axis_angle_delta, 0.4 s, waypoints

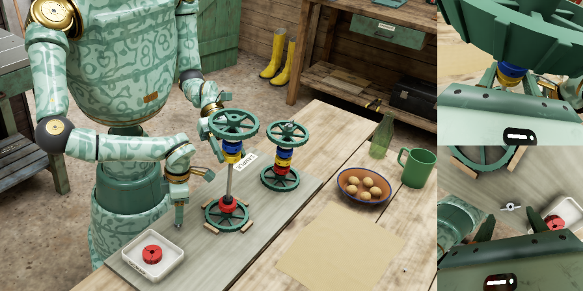R 447 -186 75, -1 -1 -100, 78 -63 0, 67. L 529 -65 244, 83 -41 -38, -44 -90 -1, 51. Base. Camera 1066 -804 939, -50 64 -59, 76 64 5

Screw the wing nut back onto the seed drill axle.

right position: 0.0 -0.1 -3.7; rotation: -0.10 -0.03 -0.99 1.7
left position: 0.0 0.0 -2.4; rotation: -0.38 -0.92 -0.01 0.2; gripper: 4.1
base: 0.0 0.0 0.0
